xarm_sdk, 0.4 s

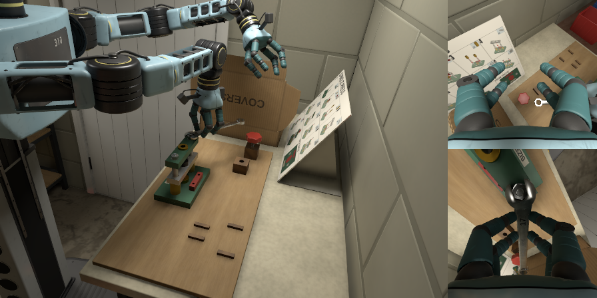R 467 137 1005, -1 0 -100, -67 74 0, 14, tips 18 -14 130, 19 16 131, -19 15 131, -19 -13 130. L 634 237 1173, 49 -59 -64, -77 -64 0, 53, tips 19 35 131, 19 -34 131, -19 -34 131, -19 34 131. Base. Camera 563 -669 1443, -4 85 -52, 99 9 7
right.set_servo_cartesian([466.8, 137.3, 1004.8, 179.8, -0.2, -138.0])
right.set_gripper_position(108)
right.move_thumb(18.5, -14.4, 130.0)
right.move_index(18.6, 15.9, 130.9)
right.move_middle(-18.6, 14.8, 130.8)
right.move_ring(-18.6, -12.8, 130.3)
left.set_servo_cartesian([633.6, 237.2, 1172.8, 179.8, -50.4, -49.9])
left.set_gripper_position(402)
left.move_thumb(18.6, 34.7, 130.7)
left.move_index(18.6, -34.4, 130.9)
left.move_middle(-18.6, -34.2, 131.4)
left.move_ring(-18.6, 34.0, 130.8)
base.move(0.0, 0.0, 0.0)

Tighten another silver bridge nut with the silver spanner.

right.set_servo_cartesian([472.5, 148.7, 1009.2, 180.1, 0.0, -134.8])
right.set_gripper_position(0)
right.move_thumb(18.8, 6.8, 119.6)
right.move_index(18.6, -18.7, 110.0)
right.move_middle(-18.6, -20.3, 108.0)
right.move_ring(-18.6, 18.7, 110.6)
left.set_servo_cartesian([634.0, 236.6, 1172.6, 179.8, -50.3, -49.9])
left.set_gripper_position(407)
left.move_thumb(18.6, 34.9, 130.7)
left.move_index(18.6, -34.9, 130.6)
left.move_middle(-18.6, -34.7, 131.0)
left.move_ring(-18.6, 34.5, 130.5)
